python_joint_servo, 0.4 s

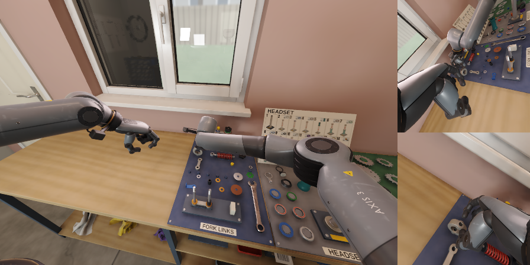R joints 87 23 -91 72 60 -53 84, 692 99 79, -5 17 -98, 100 1 -4, 16, tips 17 24 108, 26 68 109, 6 44 75, -13 40 67. L joints 50 116 -41 134 120 -45 -8, 470 267 232, 0 -1 -100, -73 68 -1, 13, tips 17 -25 108, 26 -67 109, 6 -44 75, -13 -40 67. Torso joints 602. Base. Camera 138 14 568, 81 12 -58, 15 -99 0
right.servo_j([1.518, 0.406, -1.594, 1.262, 1.052, -0.918, 1.474])
right.gripper.move(0.016)
right.move_thumb(0.017, 0.024, 0.108)
right.move_index(0.026, 0.068, 0.109)
right.move_middle(0.006, 0.044, 0.075)
right.move_ring(-0.013, 0.040, 0.067)
left.servo_j([0.881, 2.024, -0.718, 2.338, 2.086, -0.790, -0.142])
left.gripper.move(0.013)
left.move_thumb(0.017, -0.025, 0.108)
left.move_index(0.026, -0.067, 0.109)
left.move_middle(0.006, -0.044, 0.075)
left.move_ring(-0.013, -0.040, 0.067)
torso.move(0.602)
base.move(0.000, 0.000, 0.000)

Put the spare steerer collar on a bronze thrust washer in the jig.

right.servo_j([1.496, 0.356, -1.604, 1.179, 1.039, -0.887, 1.457])
right.move_index(0.026, 0.069, 0.109)
right.move_middle(0.006, 0.043, 0.074)
left.servo_j([0.881, 2.023, -0.719, 2.336, 2.088, -0.790, -0.144])
